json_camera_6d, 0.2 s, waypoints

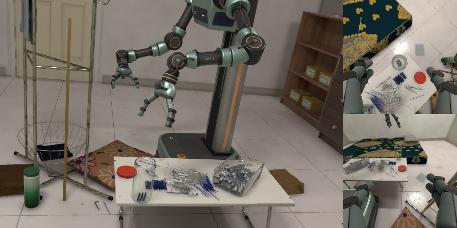R -248 -155 1892, 16 74 -65, -96 -3 -28, 114, tips 0 -66 146, 12 65 147, -12 65 147. L -63 15 1361, -35 93 -2, -82 -30 49, 116, tips 0 67 146, 12 -66 147, -12 -66 147. Camera 862, 13 -93 -35
{"right": {"position": [-0.248, -0.155, 1.892], "rotation": [0.227, -0.667, -0.710, -0.960, -0.031, -0.278], "gripper": 0.114, "thumb": [0.000, -0.066, 0.146], "index": [0.012, 0.065, 0.147], "middle": [-0.012, 0.065, 0.147]}, "left": {"position": [-0.063, 0.015, 1.361], "rotation": [-0.449, -0.185, -0.874, -0.820, -0.303, 0.485], "gripper": 0.116, "thumb": [0.000, 0.067, 0.146], "index": [0.012, -0.066, 0.147], "middle": [-0.012, -0.066, 0.147]}}

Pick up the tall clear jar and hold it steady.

{"right": {"position": [-0.251, -0.137, 1.900], "rotation": [0.228, -0.666, -0.711, -0.960, -0.033, -0.277], "gripper": 0.114, "thumb": [0.000, -0.067, 0.145], "index": [0.012, 0.065, 0.147], "middle": [-0.012, 0.065, 0.147]}, "left": {"position": [-0.065, 0.033, 1.368], "rotation": [-0.448, -0.185, -0.874, -0.821, -0.302, 0.485], "gripper": 0.116, "thumb": [0.000, 0.067, 0.146], "index": [0.012, -0.066, 0.147], "middle": [-0.012, -0.066, 0.147]}}
